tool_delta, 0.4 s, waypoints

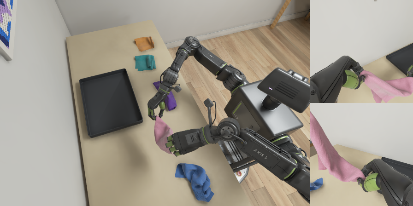R 23 871 440, 16 84 -52, -91 -8 -40, 0, tips 16 44 122, 20 58 125, 4 57 124, -13 54 122, -28 56 109. L 73 699 255, -33 93 17, 91 27 32, 0, tips 15 -43 122, 21 -56 125, 4 -55 124, -12 -52 121, -28 -53 110. Base. Camera 1835, 0 85 52, 100 0 0

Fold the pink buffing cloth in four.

R501500500500500500500t501509496i500492497m500498499r500501500l500500500 L499500500500500500500t502490496i499509497m500502499r500500500 B500500500
